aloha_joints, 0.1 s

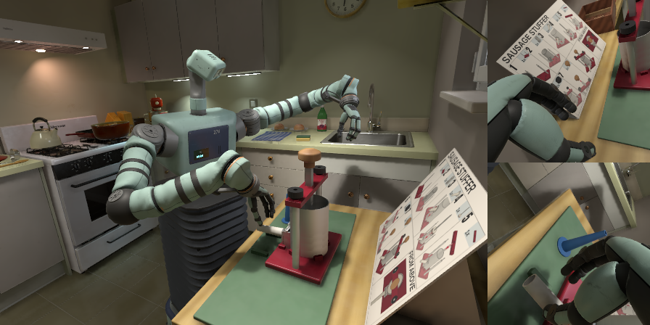R joints 60 45 -38 102 118 -91 -28, 486 -80 84, 22 7 -97, -29 96 1, 38, tips 12 14 104, 17 65 105, 3 64 105. L joints 80 92 -54 97 141 -75 28, 509 301 261, -15 -31 -94, -91 42 0, 39, tips 13 -13 104, 18 -65 106, 4 -65 105. Torso joints 226. Base. Camera 976 -551 448, -74 61 -28, 65 76 -6
[1.391, 1.612, -0.936, 1.700, 2.457, -1.308, 0.481, 0.49, 0.013, -0.013, 0.104, 0.018, -0.065, 0.106, 0.004, -0.065, 0.105, 1.044, 0.790, -0.660, 1.773, 2.056, -1.582, -0.491, 0.47, 0.012, 0.014, 0.104, 0.017, 0.065, 0.105, 0.003, 0.064, 0.105, 0.226, 0.000, 0.000, 0.000]

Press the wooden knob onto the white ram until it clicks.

[1.391, 1.612, -0.936, 1.700, 2.457, -1.308, 0.481, 0.49, 0.013, -0.013, 0.104, 0.018, -0.066, 0.106, 0.004, -0.066, 0.105, 1.007, 0.773, -0.667, 1.762, 2.018, -1.563, -0.527, 0.47, 0.013, 0.014, 0.104, 0.017, 0.065, 0.106, 0.003, 0.064, 0.105, 0.226, 0.000, 0.000, 0.000]
